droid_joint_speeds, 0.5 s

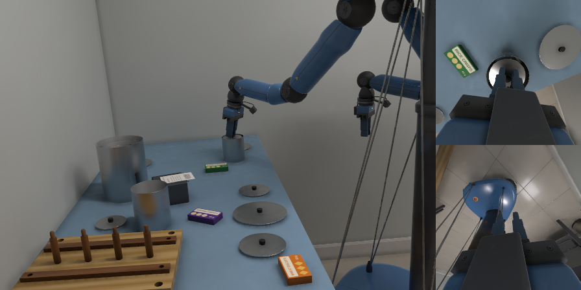R joints -3 -40 141 0 -101 0, 193 -210 97, 0 0 -100, 5 -100 0, 21. L joints -14 38 58 -4 -84 16, 688 81 120, 23 1 -97, 5 -100 0, 16. Torso joints 733. Base. Camera -412 1532 574, 61 -75 -27, -79 -61 -8

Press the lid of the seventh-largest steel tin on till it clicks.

[0.00, 0.01, 0.00, 0.00, -0.01, 0.00, 0.78, 0.00, 0.01, -0.10, 0.00, 0.09, 0.01, 1.00, 0.000, 0.000, 0.000, 0.000]
